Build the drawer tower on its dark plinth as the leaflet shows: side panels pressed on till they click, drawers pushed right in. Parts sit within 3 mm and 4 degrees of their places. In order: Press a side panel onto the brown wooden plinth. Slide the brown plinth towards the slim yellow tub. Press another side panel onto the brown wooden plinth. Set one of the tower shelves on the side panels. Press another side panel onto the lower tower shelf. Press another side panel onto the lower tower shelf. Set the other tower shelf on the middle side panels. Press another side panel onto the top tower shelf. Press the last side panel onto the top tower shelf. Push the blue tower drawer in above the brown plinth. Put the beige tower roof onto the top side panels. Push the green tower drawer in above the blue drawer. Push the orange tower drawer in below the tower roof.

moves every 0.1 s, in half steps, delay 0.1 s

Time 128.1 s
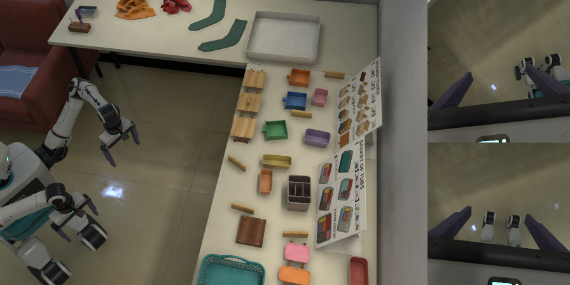C555 R347865409500600500437500423128e277812387 L383852484500600500437500422128e339809540

hold
R500496500 L500496500
R500488500e500488500 L500488500e500488500
R500476500e500474500 L500476500e500474500
R500466500e500464500 L500466500e500464500
R500458500e502460501 L500456500e500460500
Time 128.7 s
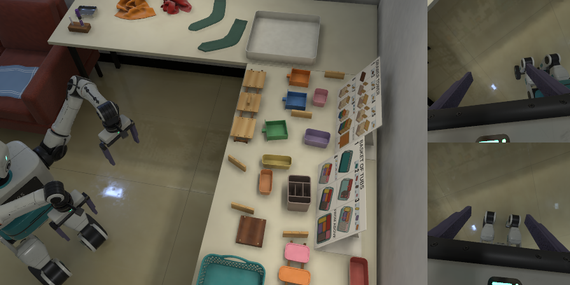C555 R347860409500600500437500422128e277807387 L383847484500600500437500422128e338804540

R500448500e502458504 L500448500e499456497
R500452500e501458503 L500454500e499456497
R500458500e499458502 L500458500e498458499
R500460500e500460500 L500458500e498460499
R500462500e501462498 L500462500e500462500
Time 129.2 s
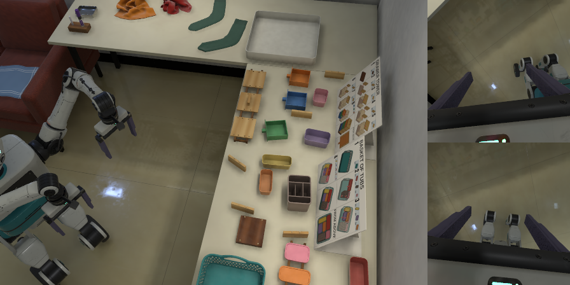C555 R347847409500600500437500422128e277795388 L383834484500600500437500422128e338792539

R500462500e500462500 L500462500e500462500
R500462500e500462500 L500464500e500462500
R500462500e500462500 L500462500e500462500
R500464500e501462498 L500464500e501462503
R500460500e500460500 L500460500e500460500
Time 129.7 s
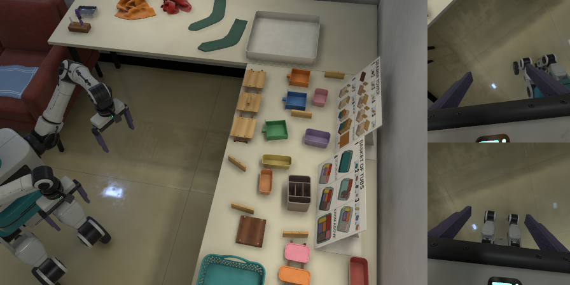C555 R347836409500600500437500422128e277784387 L383823484500600500437500422128e338781539

R500460500e500460500 L500460500e500460500
R500462500e500460500 L500460500e500460500
R500462500e500460500 L500462500e500460500
R500462500e500460500 L500462500e502462501
R500464500e499460497 L500464500e501462503
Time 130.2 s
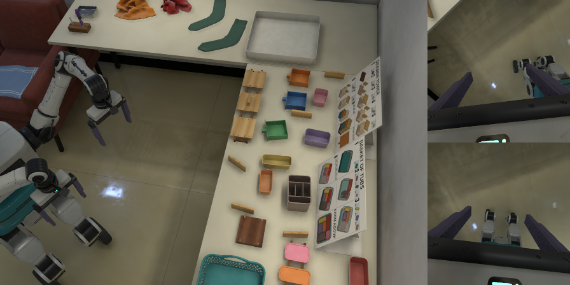C555 R347825409500600500437500422128e277773387 L383812484500600500437500422128e338770539

R500470500e499460494 L500472500e501464506
R500480500e501472496 L500480500e501474506
Re501488498
hold
hold
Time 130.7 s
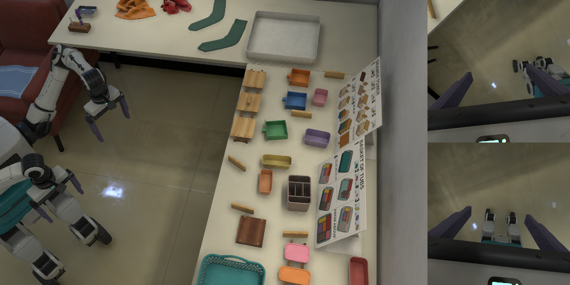C555 R347821409500600500437500423128e277767387 L383808484500600500437500422128e339765540

hold
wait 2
L501500503
L500502507499498502500
L501506513497494501500
L499512519494492501500
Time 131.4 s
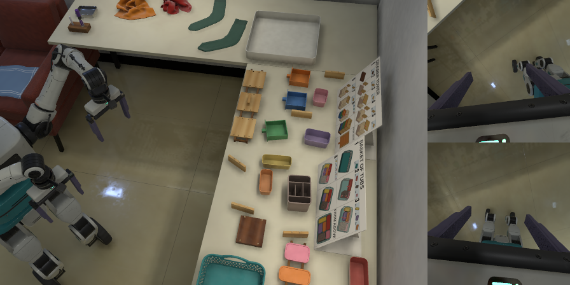C555 R347820409500600500437500422128e277767387 L383808486500600499439499421128e338766541

L499516523493490503500e491516528
L500520529493488503500e487518530
L497526529492486504500e491526535
L495534528491486506500e493536539
L495540525488486507500e494542542
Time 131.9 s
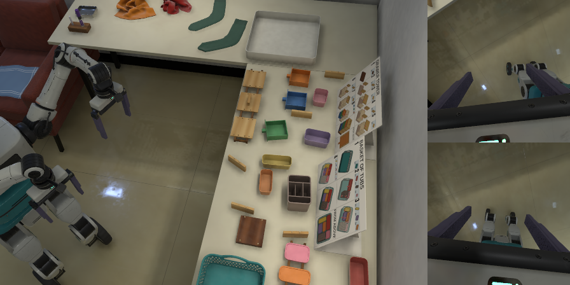C555 R347820409500600500437500422128e277767387 L383815493497600491448490415128e336773551

L491544520487486508500e494548542
L487550513486488510500e499554538
L485556504487490513500
L485558494487492513500
L481560485487494513500e513570523
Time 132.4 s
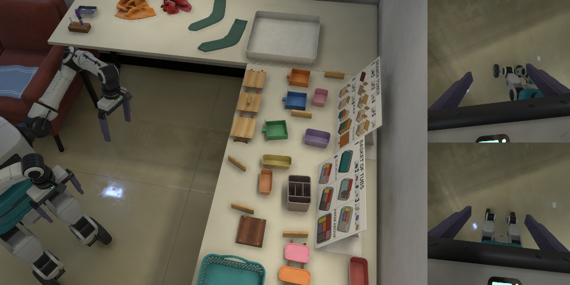C555 R347820409500600500437500422128e277767387 L379830496489596476460474412128e336789562

L479558474488496514500e520574516
L480556465488498514500e528574505
L485552458491502513500e535572495
L486548452495504511500e543566483
L485544447496506509500e548560475
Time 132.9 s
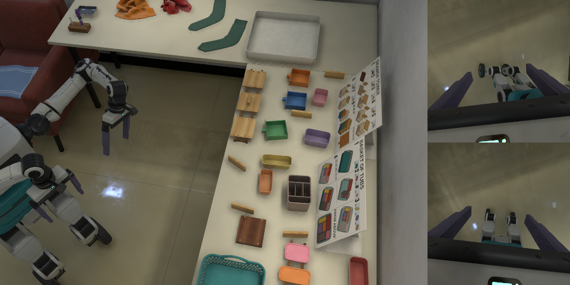C555 R347820409500600500437500422128e277767387 L374845485477592467465461415128e345809562

L486536442500508507500e548554465
L487530441502510504500e552544455
Re499498497 L488526439504512501500e551530450
Re501502498 L488518439508514496500e549514446
L487510441510514492500e549504442
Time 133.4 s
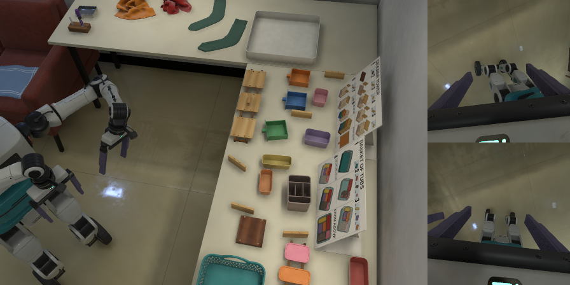C555 R347820409500600500437500422128e277767386 L371853469472592473457463418128e359820549

L489508444511512491500e544496443
L490504450511512488500e538488444
Re502498501 L493500457512512486500e531478446
L494498462511510483500e525474449
L498494467511508483500e520468453
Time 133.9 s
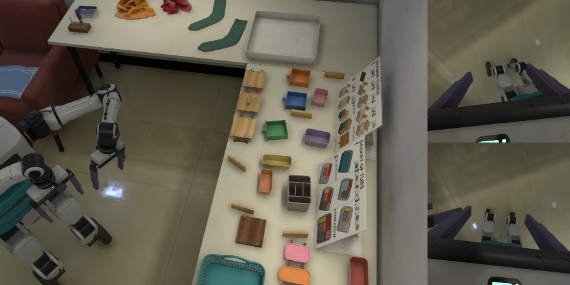C555 R347820409500600500437500422128e277767387 L368854455481597487444479420128e369816533

L499494473511506483500e515466460
L500492478510506482500e512474465
L502494482508504484500e509476470
L503494488508504488500e505474475
L504492491507502490500e503478481
